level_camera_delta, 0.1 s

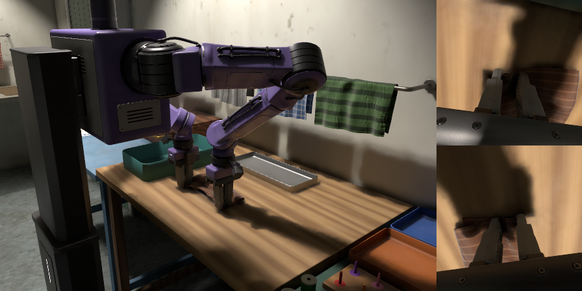R 10 521 1018, 0 100 1, -79 0 -61, 23. L -119 521 1175, 0 100 0, 79 0 61, 23. Base. Camera 536, 0 32 95, 100 1 0

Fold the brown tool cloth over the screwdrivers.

R502500501500500500495 L502500502500500500495 B500500500
